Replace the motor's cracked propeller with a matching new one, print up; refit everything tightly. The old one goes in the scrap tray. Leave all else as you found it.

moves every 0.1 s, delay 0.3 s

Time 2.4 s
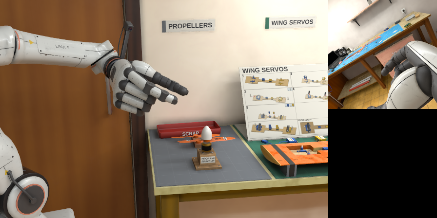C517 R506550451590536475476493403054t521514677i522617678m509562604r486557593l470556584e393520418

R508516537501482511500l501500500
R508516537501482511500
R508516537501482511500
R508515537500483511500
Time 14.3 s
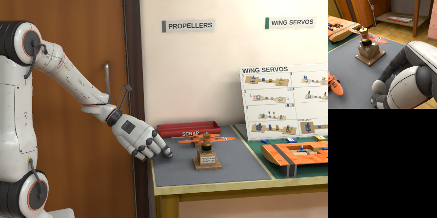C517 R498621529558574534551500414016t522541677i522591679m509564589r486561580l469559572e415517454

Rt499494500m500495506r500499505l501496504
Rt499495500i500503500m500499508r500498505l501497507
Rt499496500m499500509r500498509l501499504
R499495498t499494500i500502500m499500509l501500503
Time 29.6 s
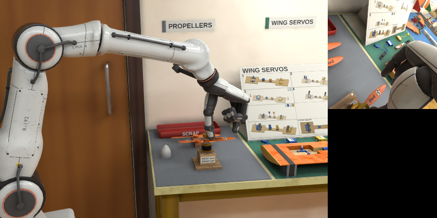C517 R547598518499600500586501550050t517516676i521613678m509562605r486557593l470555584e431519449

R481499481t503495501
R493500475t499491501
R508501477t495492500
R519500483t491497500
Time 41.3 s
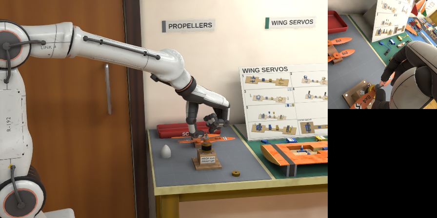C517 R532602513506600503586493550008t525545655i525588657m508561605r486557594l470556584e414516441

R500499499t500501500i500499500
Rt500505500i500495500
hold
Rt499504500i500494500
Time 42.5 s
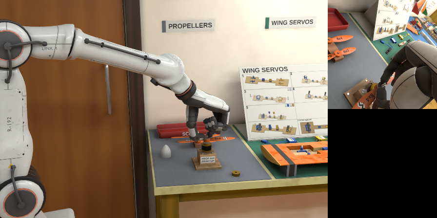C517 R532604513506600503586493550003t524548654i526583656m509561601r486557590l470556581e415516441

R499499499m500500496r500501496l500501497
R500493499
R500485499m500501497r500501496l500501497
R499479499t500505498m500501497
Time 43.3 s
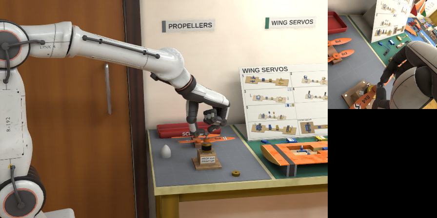C517 R532599512506600503586493550003t525549655i526583657m509563591r486559581l469559573e414516441

R504511457m500499502l500499502
R503527469t500504498m500500501l500500501
R501541484i500496498m500501499r500500499l500501499
R500549493t501505498i501496498m500501498r500501498l501501498
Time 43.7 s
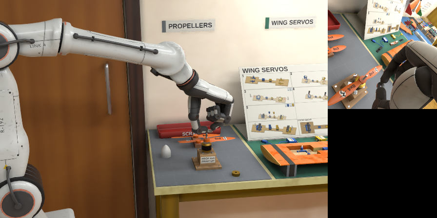C517 R533594502506600504586493550003t525549655i526583657m509563592r486560582l470558574e409516438

R500548498i501495498m500501497r500501497
R499541500t501506497i501494497l500501498
R499533500m500500498
R499522500r499501499
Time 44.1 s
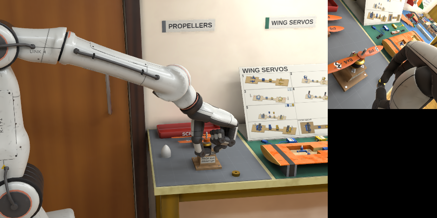C517 R535608491506600504586493551003t525549655i525583657m509563593r486560583l469558575e411516439

R499513500t500504498i501496498r500501499
R500504500t500501500i500499500r501500500
R499502499t500499500i500501500m500500501r500499500
Rt500498500i500502500
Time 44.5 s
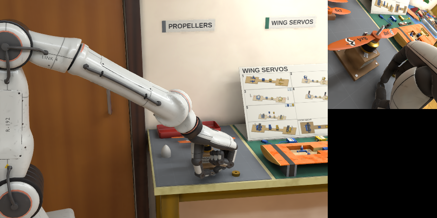C517 R535626491506600503586493550003t525549654i525583657m509564589r486561580l469560573e417516441

Rt500497500i500503500
Rt500496501
Rt500495501i499503500
R499498500i499503501
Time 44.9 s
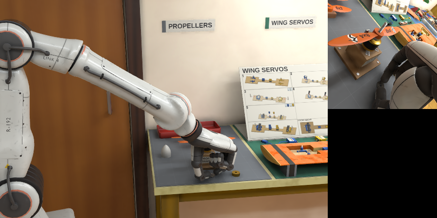C517 R535627491506600503586493550004t525549654i525584656m509564590r486560580l469560572e418516441

R499484500t500495502
R499466500
R500452499t500501500m500499506r500499502l501497503
R500447500t499502500m500498510r500498509l500498504
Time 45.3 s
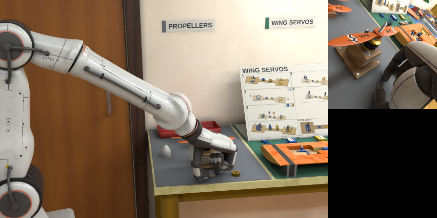C517 R534626491506600503586493550010t525545654i525588657m509564590r486560580l469560572e418516441

R499454505500497501500m500498510r500500507l501498508
R499463511499492501500t500498500i500502499m500500508r500499504l501499505
R499477514499487500500m500500503r500500503
R499488515500483500500t500498500m499501503l500500502
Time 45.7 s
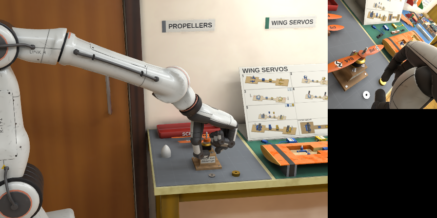C517 R535606492507600504586492551009t525545655i525588657m509562598r486558586l469557576e411516439

R499496516501481501500i500501500r500500503l500500502
R499498517501481501500r500500503l500500502
R499500518501480500500m500500501l501500502
R499500518501480500500r500499502l501500502
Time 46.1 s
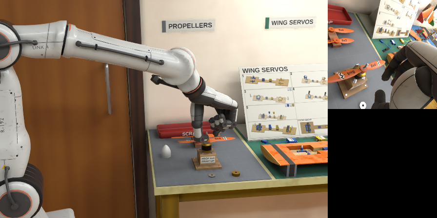C517 R534598498506600504573493568012t525543655i525590656m509562604r486558590l469556581e412516439

R499500519501481501500
R499500518501482501500r500499501l500499501
R499500516501484501500
R499500513501487501500
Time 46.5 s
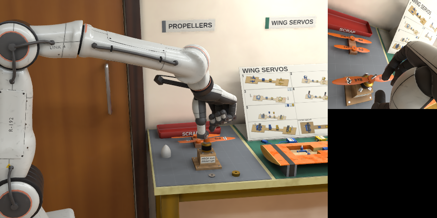C517 R533597506504600505550493586013t524542655i525591656m509562605r486558593l470556584e420517442

R499500507501492500500
R499500502
hold
hold
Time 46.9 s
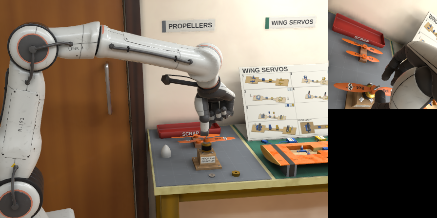C517 R533597513502600506530494595013t524542655i525591656m509562605r486557594l469555585e429518444

R499504499
R499510499
R499514500
R499515500
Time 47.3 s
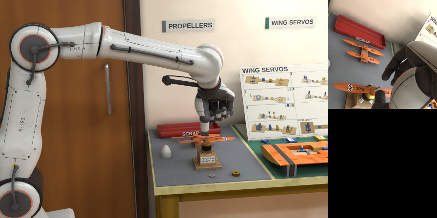C517 R533598513502600507529493596013t524542655i525591656m509562605r486557594l469555585e430518445

R499514500
R499512499
R499506500500500500500
hold
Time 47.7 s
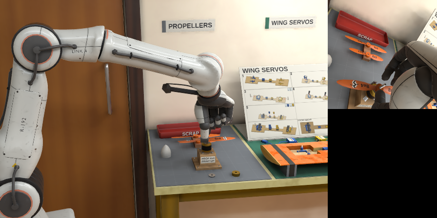C517 R533603513502600507529493595013t524542655i525591656m509562605r486557594l469555585e431519445

hold
Rt500503500i500497500
Rt500505500i500495500
Ri500495500
Rt500499500i501495500
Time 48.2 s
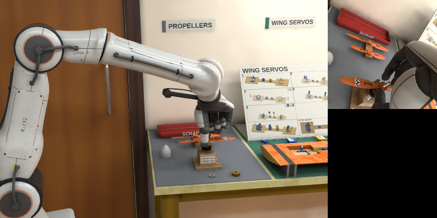C517 R533607514502600507529493596013t524542655i525591656m509562605r486557594l469555585e432519445

Ri501495500
Ri501495500
Rt500499500i500495500
Rt500503499i500499499
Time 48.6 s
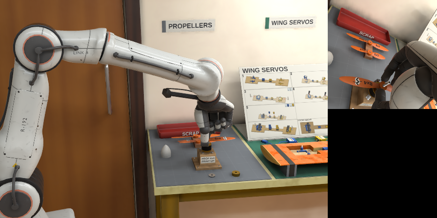C517 R533607514502600507529493596007t525546655i525587657m509562605r486557594l469555585e432519445

Rt500506498i500497498m500500497r500501497l501501498
Rt501508497i501495496m500500495r500500496l501501496
Rt501506498i501495497r500500496l501501496
Rt501506498i501494497m500500495r500500496l501501496
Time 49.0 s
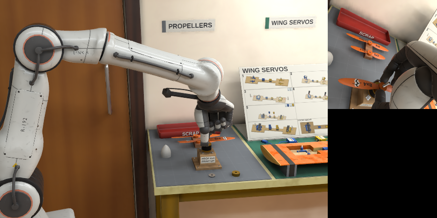C517 R533607514502600507529493596007t524544655i526583657m509562605r486557594l469555585e432519445

Ri501494498m500500496r500500496l501501497
Rm500500496r500501496l500501497
Rm500500496r500501496l500501497
R499498499m500500496r499501496l500501497
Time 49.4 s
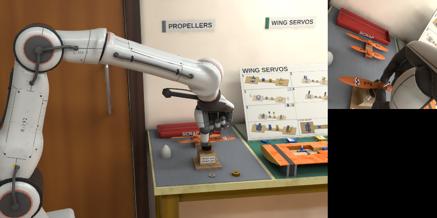C517 R533607514502600507529493596005t525546654i526582656m509562598r486557588l470557579e432519445

R499491499m500500496r499501496l500501497
R500483499m500501496l500501497
R500477499r500502498
R499476501m500502498r500502498
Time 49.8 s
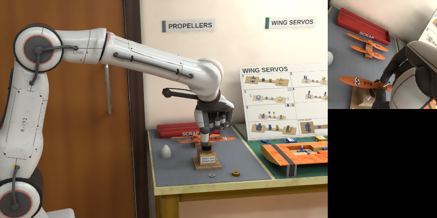C517 R532606514502600506529493596005t525546654i526582657m509562593r486558583l470558575e432519445

R498480512
R496488525499500500500
R495498538498500500500
R494506547498500500500
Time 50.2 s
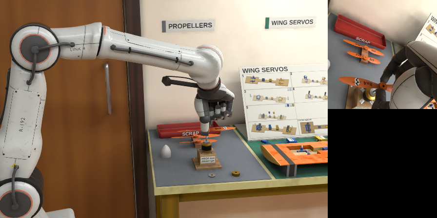C517 R533597514502600507529493595006t525546654i526582657m509564589r486560580l469559573e430518445

R493509553498500500500
R493509553499499500500
R493509552499499500500
R493509550499500500500
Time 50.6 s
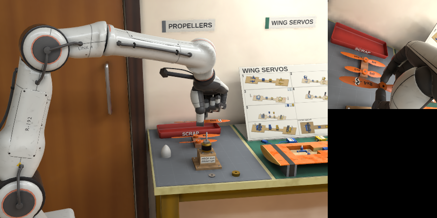C517 R531596529502600504529496596006t525546654i526582657m509564589r486560580l469559572e433520449

R493508552
R493508552500500499500
R493509552499500499500
R493510551499499500500
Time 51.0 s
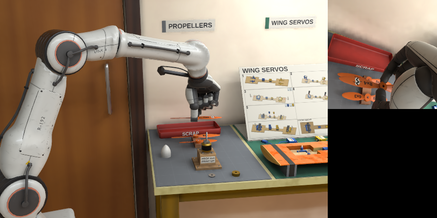C517 R527601555500600499528501596006t525546654i526582657m509564589r486560580l469559572e439524459

R494516547
R495523540500500499500
R497531523
R499534507
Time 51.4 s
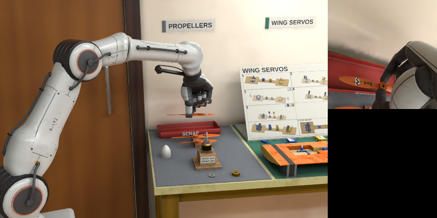C517 R524606577500600496527504596006t525546654i526582657m509564589r486560580l469559572e446531472

R500527499
R500515498t500505499i500496498
R500504498t500502499i500498499
Rt500499500i500501500
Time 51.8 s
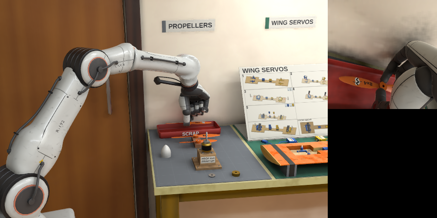C517 R522620586500600495528505596006t525546654i526582657m509564589r486560580l469559572e449537480

Rt500499500i500501500
Rt500498500i500502500
Rt500498500i500503500
Rt500496500i500504500
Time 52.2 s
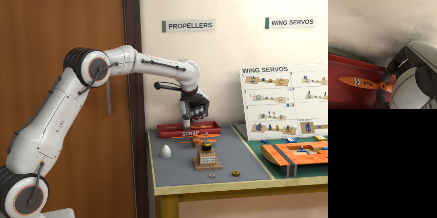C517 R523622586501600496528503596008t524545655i525583657m509564589r486560580l469559572e449537480

R499500499t500496500i500504500
Rt501496500
R499492499t500497500i499503500
R499480499t500497500
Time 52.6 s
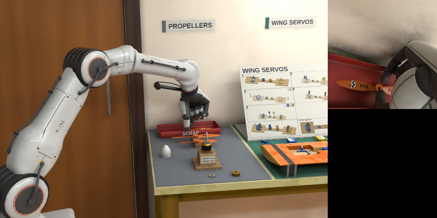C517 R523622586501600496528503596011t524543654i526586656m509564589r486560580l469559572e449537480

R502474491501501500500t500501500i500503501
R505477478502502500500t500504501i500502501m500499504r501499503l500499503
R508486465504503499500t500504500i500499500m500498516r501497514l500496512
R508494459505503499500t500505499i500496498m500498513r500498511l501497510
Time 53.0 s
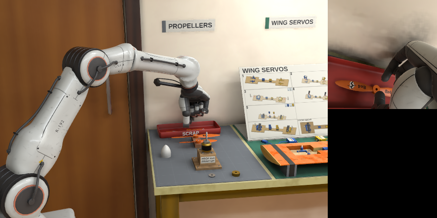C517 R523617586501600497528503596016t525539654i525588656m509564589r486560580l469559572e449536480

R508498461504503500500t500501500i500499500m500500510r499499508l501499507
R507499468503503500500t500502499i500498499m500500502r499500501l501500501
R504499479t500504499i501496499m500500496r499501496l501501497
R501499490500501500500t500499500i500499500m500500501r500500501l500500501
